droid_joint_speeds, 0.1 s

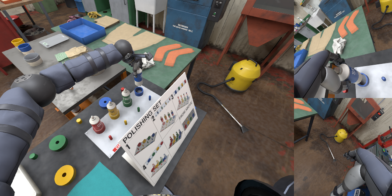R joints 110 115 -69 122 -102 99 -143, 291 -560 1262, 0 0 -100, 79 -61 0, 96, tips 15 -12 123, 21 106 124, 4 106 125, -13 107 122, -28 104 102. L joints 79 12 -83 66 56 -59 39, 685 -11 1037, 0 0 -100, -94 35 0, 38, tips 15 -19 124, 24 -72 125, 7 -71 125, -10 -43 56, -22 -42 51. Torso joints 801. Base. Head -6 51. Camera 126 -8 1506, 62 -6 -78, -10 -99 0

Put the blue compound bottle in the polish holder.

[0.00, 0.00, -0.01, -0.01, 0.00, -0.01, 0.00, 0.00, 0.000, 0.000, 0.000, 0.000, 0.000, 0.000, 0.000, 0.000, 0.000, 0.000, 0.000, 0.000, 0.000, 0.000, 0.000, -0.20, -0.07, -0.04, -0.19, -0.13, 0.19, -0.03, 0.76, 0.000, 0.000, 0.000, 0.000, 0.000, 0.000, 0.000, 0.000, 0.000, 0.000, 0.000, 0.000, 0.000, 0.000, 0.000, 0.000, 0.000, 0.000, 0.00, 0.00, 0.00]
